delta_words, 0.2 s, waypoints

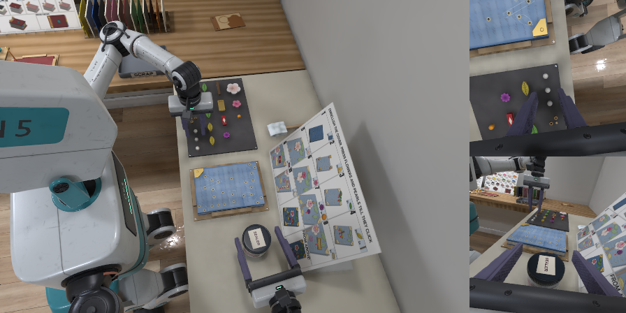R 90 803 201, -26 31 92, 96 0 28, 105. L -109 834 570, 0 100 -1, -99 0 -15, 43. Base. Camera 898, 3 87 49, 100 -3 0

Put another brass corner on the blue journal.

R right 0 tipaway 0 L left 8 away 57 tipaway 0 B500500500
